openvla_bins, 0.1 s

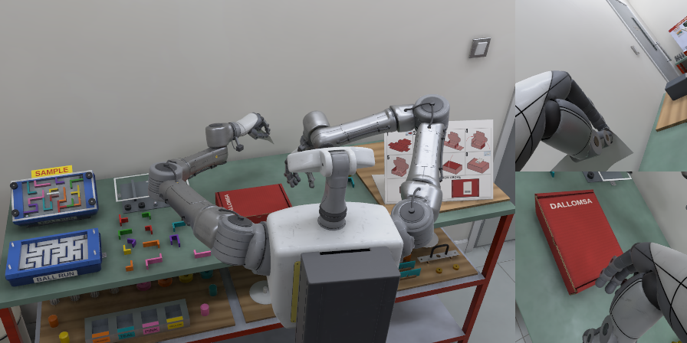R 150 41 1841, 25 91 34, -69 -8 72, 59, tips 12 13 134, 25 88 136, 6 89 135, -11 89 131. L 33 -144 2076, 52 33 79, -55 84 1, 0, tips 18 -46 132, 18 -56 134, 7 -49 68, -11 -46 60. Base. Camera 1274, 1 -82 -57

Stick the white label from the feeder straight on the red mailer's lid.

128 128 128 128 128 128 145 128 128 128 128 128 128 128 128 128 128 128 128 128 128 128 128 128 128 0 128 128 128 128 128 128 128 128 128 128 128 128 128 128 128
